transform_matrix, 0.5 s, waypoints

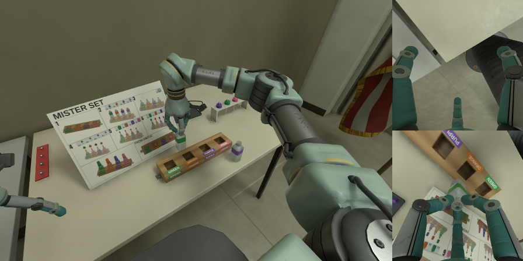R 572 -257 155, 0 -1 -100, -28 96 -1, 16, tips 0 -16 146, 14 8 146, -14 8 146. L 399 200 210, 0 0 -100, 0 -100 0, 142, tips 0 82 147, 71 -41 147, -71 -41 147. Base. Camera 99 -44 582, 66 -40 -64, -52 -86 0
right matrix: -0.959 -0.283 0.003 0.572 -0.283 0.959 -0.006 -0.257 -0.001 -0.006 -1.000 0.155; gripper: 0.016; thumb: 0.000 -0.016 0.146; index: 0.014 0.008 0.146; middle: -0.014 0.008 0.146
left matrix: 1.000 0.002 -0.003 0.399 0.002 -1.000 0.001 0.200 -0.003 -0.001 -1.000 0.210; gripper: 0.142; thumb: 0.000 0.082 0.147; index: 0.071 -0.041 0.147; middle: -0.071 -0.041 0.147
base: 0.000 0.000 0.000

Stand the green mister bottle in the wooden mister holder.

right matrix: -0.894 -0.448 -0.003 0.523 -0.448 0.894 0.006 -0.183 0.000 0.006 -1.000 0.150; gripper: 0.002; thumb: 0.000 -0.008 0.142; index: 0.003 0.002 0.140; middle: -0.002 0.001 0.140
left matrix: 1.000 0.001 -0.002 0.399 0.001 -1.000 0.001 0.200 -0.002 -0.001 -1.000 0.210
